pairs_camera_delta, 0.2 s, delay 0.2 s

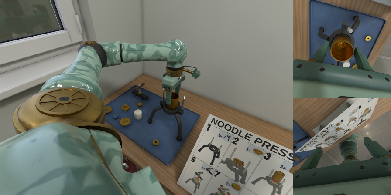R 358 96 241, 0 76 64, 50 56 -66, 110. L 121 -1 624, 7 80 60, -61 51 -60, 66. Base. Camera 1456, 0 -76 -64

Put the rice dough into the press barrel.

R: position x=+0 y=+0 z=+0 | L: position x=-18 y=-40 z=-11 rotation rx=+0.1 ry=-0.3 rz=+0.3 | base forward=+0 left=+0 turn_left=+0.0
